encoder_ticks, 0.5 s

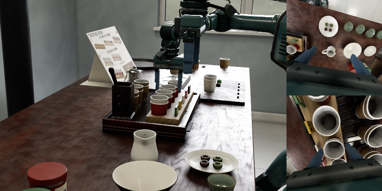R joints 92 16 -98 77 -86 84 -30, 519 -48 122, 0 0 -100, 100 0 0, 73. L joints -18 114 32 106 115 -95 27, 381 387 301, 0 0 -100, 0 100 0, 110. Torso joints 337. Base. Camera 264 1299 476, 24 -93 -27, -97 -26 2
3098,2231,935,2919,1068,3002,1705,73,1846,3345,2407,3255,3360,971,2359,110,337,0,0,2048

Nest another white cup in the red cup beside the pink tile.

3141,2338,955,3026,1089,3040,1704,73,1846,3345,2407,3255,3360,971,2359,110,337,0,0,2048
